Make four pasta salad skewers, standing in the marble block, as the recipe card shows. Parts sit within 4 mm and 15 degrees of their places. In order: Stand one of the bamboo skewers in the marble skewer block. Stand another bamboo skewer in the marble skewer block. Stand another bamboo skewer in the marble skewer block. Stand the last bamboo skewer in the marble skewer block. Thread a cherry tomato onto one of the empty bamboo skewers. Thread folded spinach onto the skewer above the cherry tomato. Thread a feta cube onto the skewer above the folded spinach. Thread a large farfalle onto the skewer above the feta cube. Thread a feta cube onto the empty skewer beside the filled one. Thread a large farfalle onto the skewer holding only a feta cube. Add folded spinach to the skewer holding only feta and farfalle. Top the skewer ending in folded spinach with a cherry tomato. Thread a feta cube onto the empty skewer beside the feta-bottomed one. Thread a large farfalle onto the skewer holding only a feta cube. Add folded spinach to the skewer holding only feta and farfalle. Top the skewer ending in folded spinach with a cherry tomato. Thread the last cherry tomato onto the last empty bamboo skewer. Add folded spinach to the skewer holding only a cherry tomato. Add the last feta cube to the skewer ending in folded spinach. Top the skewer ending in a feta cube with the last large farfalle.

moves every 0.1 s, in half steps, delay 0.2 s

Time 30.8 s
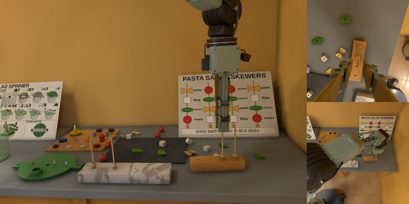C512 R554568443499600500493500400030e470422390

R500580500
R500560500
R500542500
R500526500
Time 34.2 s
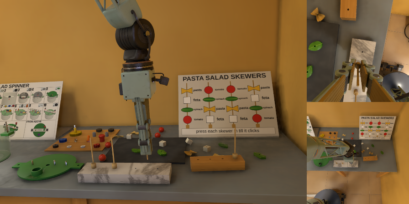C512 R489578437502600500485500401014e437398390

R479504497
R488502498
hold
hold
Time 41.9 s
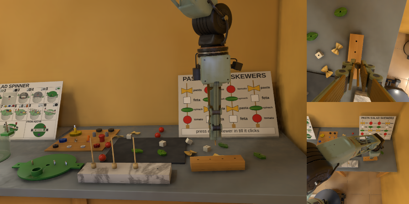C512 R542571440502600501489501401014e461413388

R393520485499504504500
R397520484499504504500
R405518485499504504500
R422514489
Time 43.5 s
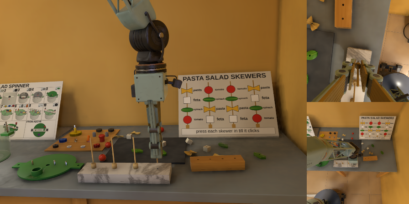C512 R501579434500600500485500401014e444401388

R498524498
R500530498
R500526500
R500524500
R500524500
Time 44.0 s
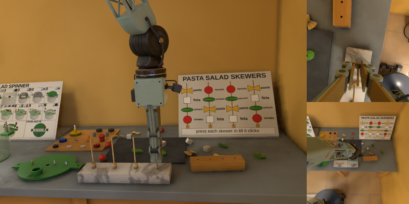C512 R500584433500600500485500401014e447404390

R500520500
R500514500
R500508500
R500504500500500500515
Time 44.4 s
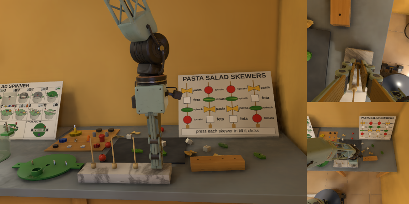C512 R500588433500600500485500401014e449406392

hold
hold
hold
hold
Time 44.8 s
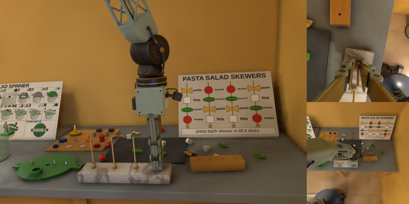C512 R501589433500600500485500401026e449407392

hold
R500478500
R500452500
R498418498
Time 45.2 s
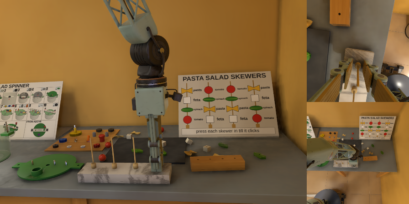C512 R500589433500600500485500401030e449406392

R500400500500500500510
R500388502
R501388510
R504408540
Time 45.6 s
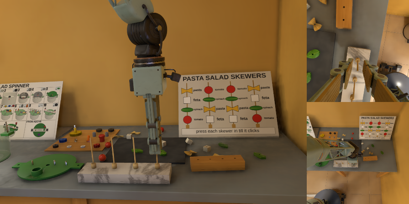C512 R500568433501600500485501401039e439395384

R506434572
R508480598
R508518610
R509542616
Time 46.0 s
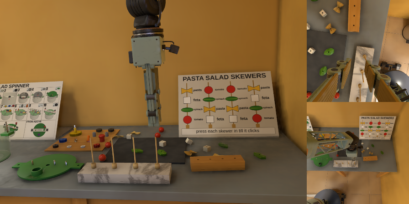C512 R501554446501600500485500401040e433394385

R508548614
R508548610
R508550612504500499500
R508552612
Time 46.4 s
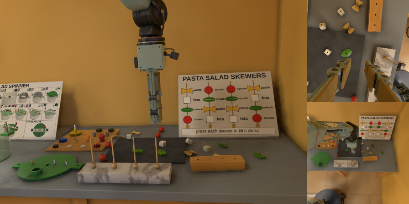C512 R503562469500600498484498401040e439406402

R508552612
R508552610
R508550610
R508548612
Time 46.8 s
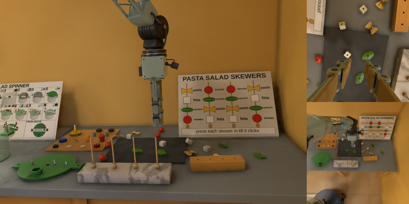C512 R504572491499600498484497401040e443421418

R509544616
R509536618
R509528618
R507520616
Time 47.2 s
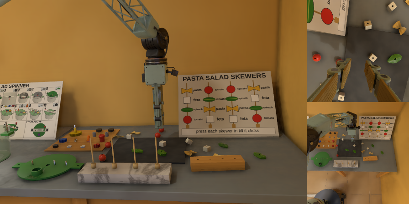C512 R506580514499600497484497401040e446439433

R508516610
R505512594
R507512574
R503508552
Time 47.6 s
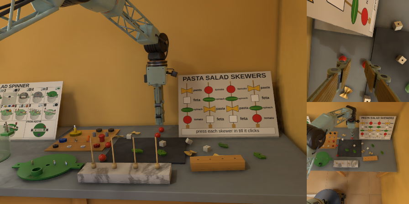C512 R508583536499600497484497401040e446458446

R503506536
R501504518
hold
hold
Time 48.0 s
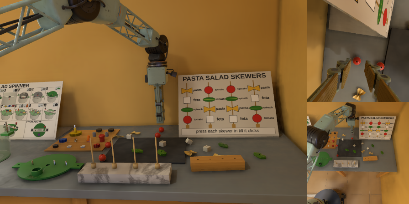C512 R508584544500600499484499401040e447466450

hold
R502522500
R502546500
R502558500
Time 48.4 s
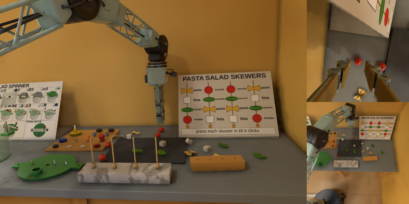C512 R508585544500600500484500401040e447466450

R500548498
R500528498
R500518500
R500508502
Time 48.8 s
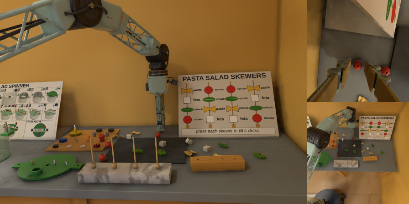C512 R508595543500600499484499401040e448470451

hold
R500500500500500500460
hold
hold
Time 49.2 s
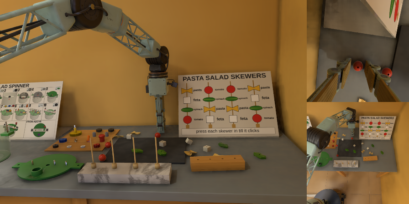C512 R508596544500600500484500401040e448471451

hold
hold
hold
hold
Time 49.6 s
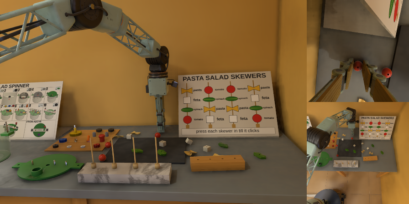C512 R508596544500600500484500401025e448471451

hold
R499480496
R498460488
R496446458
R495450426
R494456402
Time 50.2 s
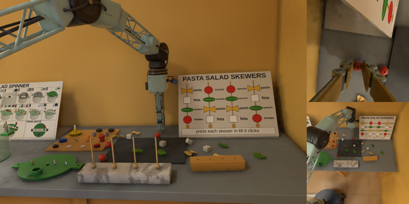C512 R508591542500600500484500401025e447467450

R493460394
R493468392
R492470390
R492470390
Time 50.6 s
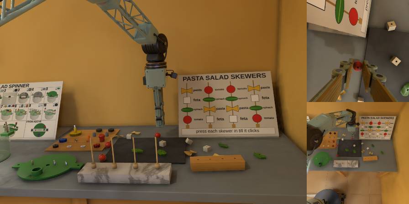C512 R507582519501600502485502401025e445440434

R492468390
R493468392
R493470392
R493470392
